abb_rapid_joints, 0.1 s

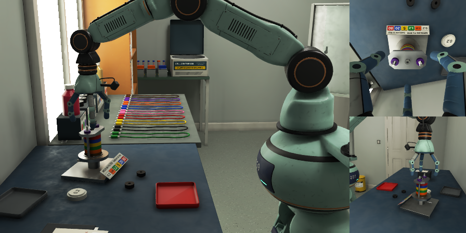R joints 15 52 59 1 65 -60, 628 -174 183, 0 -1 -100, 72 70 -1, 108, tips 0 -62 147, 53 31 147, -54 31 147. Torso joints 319. Base. Camera 416 1029 516, -5 -96 -26, -100 5 0
MoveAbsJ [15.3,51.7,59.5,0.8,65.0,-59.8], vmax, fine, tool0;
g_MoveTo 107.5;
Set_thumb [0.0,-62.0,146.8];
Set_index [53.4,30.7,146.7];
Set_middle [-53.5,30.8,146.7];
Set_torso [319.3];
Set_base [0.0,0.0,0.0];

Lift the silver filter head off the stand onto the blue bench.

MoveAbsJ [15.4,53.8,59.9,0.8,62.5,-59.9], vmax, fine, tool0;
g_MoveTo 107.6;
Set_thumb [0.0,-62.2,146.4];
Set_index [53.6,31.0,146.3];
Set_middle [-53.3,30.5,146.4];
Set_base [-0.1,0.0,0.0];
